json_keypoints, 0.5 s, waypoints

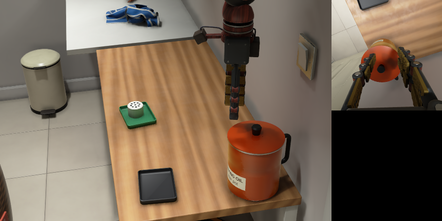R 702 253 222, -1 0 -100, 0 100 0, 51. Camera 706 -734 816, -14 84 -53, 99 14 -4
{"arm": {"points": [702.3, 253.8, 341.6, 701.6, 218.1, 221.7, 701.5, 288.9, 221.6]}}

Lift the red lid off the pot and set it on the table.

{"arm": {"points": [762.1, 231.0, 340.4, 762.5, 195.1, 220.5, 762.4, 265.9, 220.2]}}
